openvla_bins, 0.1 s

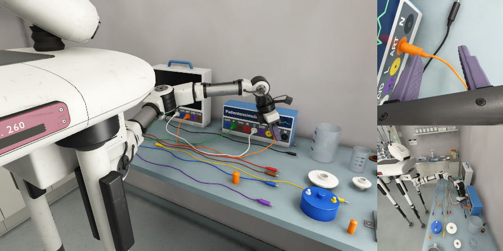R 355 37 985, 41 82 40, 4 42 -91, 46. Base. Camera 535, -2 -91 -42

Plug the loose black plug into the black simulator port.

134 132 125 129 142 134 108 128 128 128
